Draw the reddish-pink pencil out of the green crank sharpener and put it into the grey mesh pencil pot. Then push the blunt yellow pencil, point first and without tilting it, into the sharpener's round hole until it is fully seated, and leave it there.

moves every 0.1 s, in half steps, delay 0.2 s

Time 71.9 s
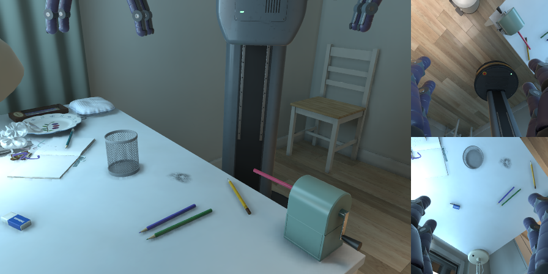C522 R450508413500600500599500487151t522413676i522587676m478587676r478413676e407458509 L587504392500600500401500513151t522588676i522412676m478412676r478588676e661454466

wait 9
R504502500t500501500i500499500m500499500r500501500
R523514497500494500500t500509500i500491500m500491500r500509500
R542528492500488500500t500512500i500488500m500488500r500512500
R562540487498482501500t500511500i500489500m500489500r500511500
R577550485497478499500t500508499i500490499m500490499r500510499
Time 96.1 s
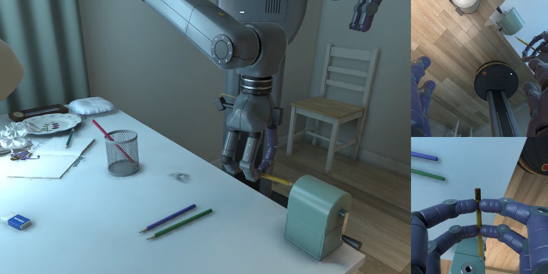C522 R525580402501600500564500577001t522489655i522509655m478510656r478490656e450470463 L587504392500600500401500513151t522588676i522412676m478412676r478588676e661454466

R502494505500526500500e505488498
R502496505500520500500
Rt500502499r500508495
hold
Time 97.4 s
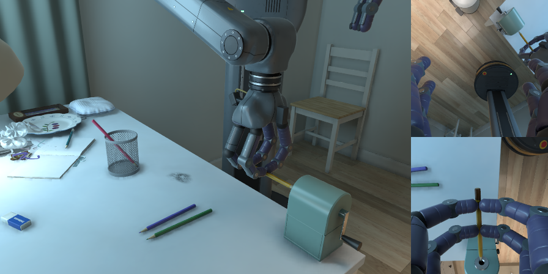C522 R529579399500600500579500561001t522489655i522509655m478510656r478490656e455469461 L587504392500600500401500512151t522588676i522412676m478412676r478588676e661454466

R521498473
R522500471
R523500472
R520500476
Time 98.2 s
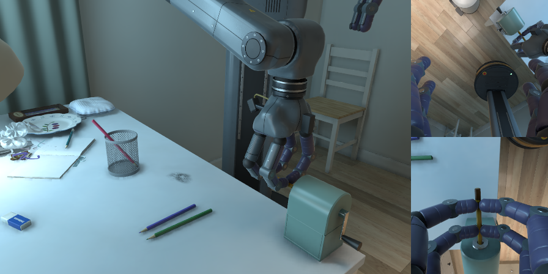C522 R537579389500600501579500561001t522489655i522509655m478510656r478490656e465474457 L587504392500600500401500513151t522588676i522412676m478412676r478588676e661454466

hold
R501502497t500502500i500495498m500494497r500506497
R501504497t500501500i500498499m500498499r500502499
Rt500499500i500501500m500501500r500499500
Rt500498499i500502499m500502500r500498500
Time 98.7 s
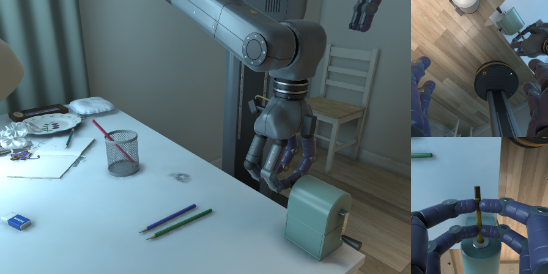C522 R537579389500600500579500561001t522489656i522509656m478510656r478490656e466474457 L587504392500600500401500513151t522588676i522412676m478412676r478588676e661454466

Rt500496499i500504499m500504500r500496500
Rt500495500i500505500m500505500r500495500
Rt500488501i500513501m500513500r500488500
R501496502t500490501i500512501
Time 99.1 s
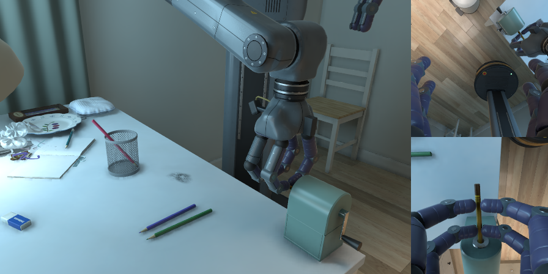C522 R537579388500600500579500561006t522486655i522512655m478512656r478487656e467474457 L587504392500600500401500512151t522588676i522412676m478412676r478588676e661454466

R501476502
R498452501t500498500
R494432507
R489422514
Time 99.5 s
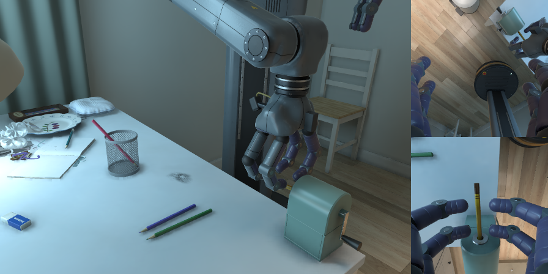C522 R537576388500600500579500561029t522475656i522524656m478524656r478476656e466473457 L587504391500600500401500513151t522588676i522412676m478412676r478588676e661454466

R483420521
R482422523
R485436520
R489454516
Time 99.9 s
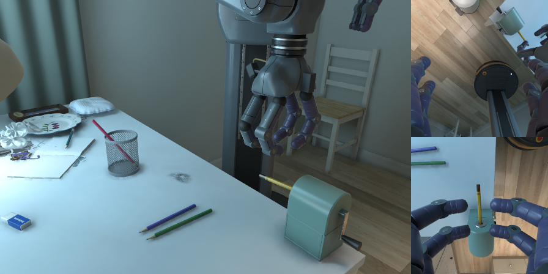C522 R535559392500600500579500561030t522475656i522524656m478524656r478476656e460464460 L587504392500600500401500513151t522588676i522412676m478412676r478588676e661454466

R494478507
R499494503
hold
hold
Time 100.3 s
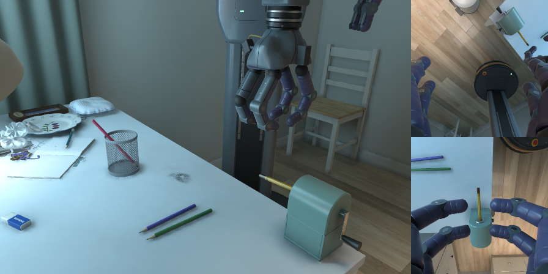C522 R533551394500600500579500561030t522475656i522524656m478524656r478476656e455459462 L587504392500600500401500513151t522588676i522412676m478412676r478588676e661454466

hold
hold
hold
hold
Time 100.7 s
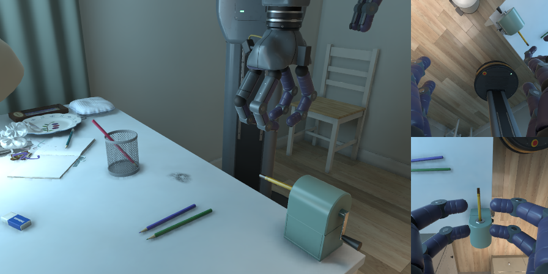C522 R533551394500600500579500561030t522475656i522524656m478524656r478476656e455459462 L587504392500600500401500512151t522588676i522412676m478412676r478588676e661454466

hold
hold
hold
hold
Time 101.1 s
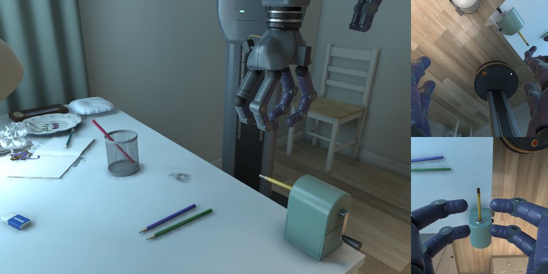C522 R533551394500600500579500561030t522475656i522524656m478524656r478476656e456459462 L587504392500600500401500513151t522588676i522412676m478412676r478588676e661454466

done
